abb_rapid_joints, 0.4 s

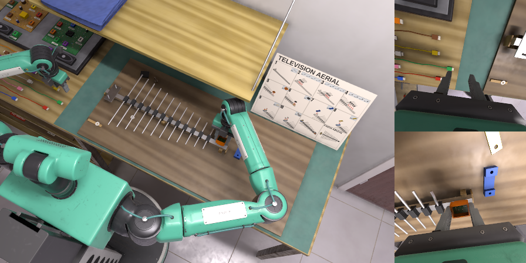R joints 83 56 -82 103 -83 102 47, 529 -320 85, -25 0 -97, 0 -100 0, 39. L joints 91 82 -86 130 -87 93 -132, 412 383 122, 1 0 -100, 1 -100 0, 40. Torso joints 565. Base. Camera 8 -413 1343, 37 15 -92, 45 -89 4
T_ROB_R: MoveAbsJ [82.5,56.5,-82.3,102.8,-83.4,102.1,47.2], vmax, fine, tool0;
T_ROB_R: g_MoveTo 39.0;
T_ROB_L: MoveAbsJ [90.7,82.2,-85.5,130.0,-87.1,93.2,-131.7], vmax, fine, tool0;
T_ROB_L: g_MoveTo 40.0;
Set_torso [564.8];
Set_base [0.0,0.0,0.0];

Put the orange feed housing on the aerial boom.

T_ROB_R: MoveAbsJ [82.3,56.6,-82.3,102.8,-83.5,101.9,47.0], vmax, fine, tool0;
T_ROB_R: g_MoveTo 29.0;
